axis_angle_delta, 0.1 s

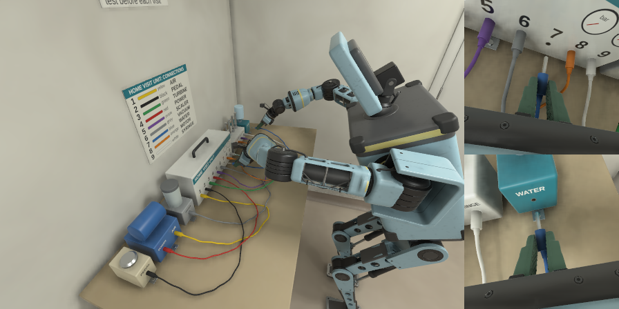R 681 -456 49, 65 -1 -76, 1 -100 1, 14. L 680 -27 48, 65 -14 -75, 0 -98 19, 14. Base. Camera 305 816 729, 35 -75 -56, -93 -37 -9

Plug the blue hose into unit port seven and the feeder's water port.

right position: 0.3 0.0 0.0; rotation: 0.00 0.71 -0.71 0.7; gripper: 0.0
left position: 0.3 0.1 -0.1; rotation: 0.00 0.00 -1.00 0.5; gripper: 0.0
base: 0.0 0.0 0.0
